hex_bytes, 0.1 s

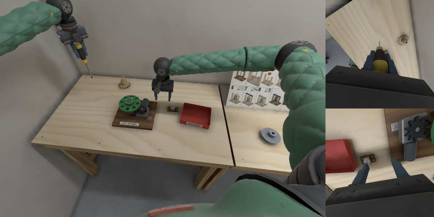R 2 603 590, 0 100 0, -99 0 11, 64. L -409 388 690, 0 100 0, 69 0 72, 29. Base. Head -18 49. Camera 720, 0 76 65, 100 0 0

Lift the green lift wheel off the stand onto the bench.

8508EE7608008008006A6800800800800800800FEE800800800800800
